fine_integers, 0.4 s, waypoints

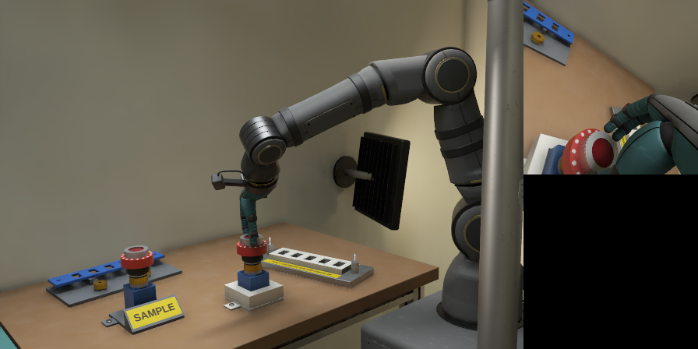R 370 266 127, -1 0 -100, 88 -48 -1, 48, tips 13 9 105, 18 69 105, 3 70 105. Base. Camera -455 858 428, 78 -59 -18, -61 -79 -4
36985,26607,12687,-26939,-16037,70,4832,1315,860,10460,1786,6943,10543,337,6960,10536,0,0,0

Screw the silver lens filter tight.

36774,26604,12687,-17557,-25984,101,4869,1355,810,10457,1787,6962,10544,340,6906,10541,8,-2,-1
